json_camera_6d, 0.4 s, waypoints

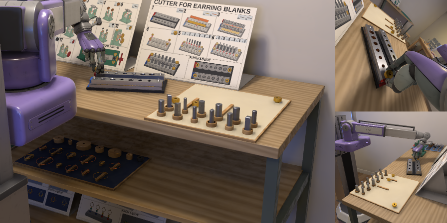R -250 -153 1943, 1 94 34, 60 26 -75, 16, tips 12 31 121, 24 64 123, 6 61 122, -8 29 65, -17 31 57. Base. Camera 626, 1 -93 -37
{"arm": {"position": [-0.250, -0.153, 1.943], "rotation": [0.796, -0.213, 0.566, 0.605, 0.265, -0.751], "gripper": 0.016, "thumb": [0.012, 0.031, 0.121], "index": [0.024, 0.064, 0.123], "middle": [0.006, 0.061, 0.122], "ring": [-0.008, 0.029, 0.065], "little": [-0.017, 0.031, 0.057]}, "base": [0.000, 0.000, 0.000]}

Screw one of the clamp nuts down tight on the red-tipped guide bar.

{"arm": {"position": [-0.249, -0.153, 1.943], "rotation": [0.783, -0.218, 0.582, 0.621, 0.259, -0.740], "gripper": 0.003, "thumb": [0.012, 0.032, 0.121], "index": [0.024, 0.064, 0.123], "middle": [0.006, 0.061, 0.122], "ring": [-0.009, 0.029, 0.064], "little": [-0.016, 0.031, 0.058]}, "base": [0.000, 0.000, 0.000]}
